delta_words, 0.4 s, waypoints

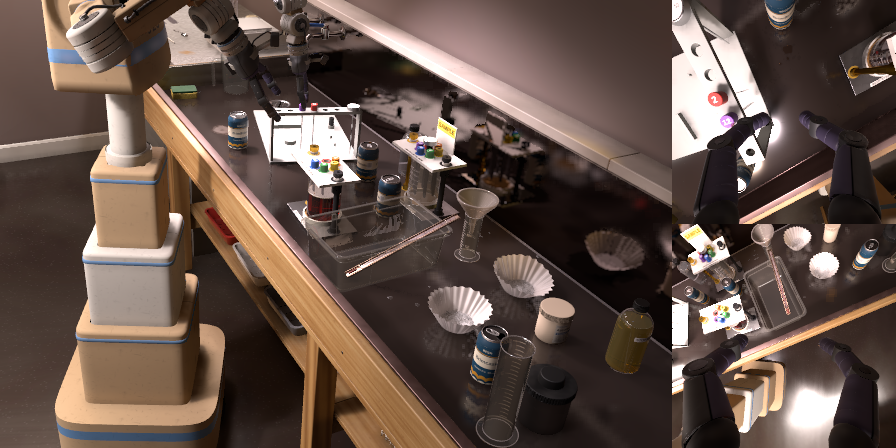R -90 573 1480, 53 82 19, 7 19 -98, 84, tips 0 -51 146, 0 50 146. L -40 814 2129, 17 99 -3, -9 -1 -100, 34, tips 0 26 145, 0 -25 147. Base. Camera 1059, 3 50 86, 100 -7 0

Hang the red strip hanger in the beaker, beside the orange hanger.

R up 1 away 2 tipaway 0 open 1t500500500i500500500 L right 26 down 15 away 102 cw 2 tipright 2 close 1t500500500i500499500 B500500500
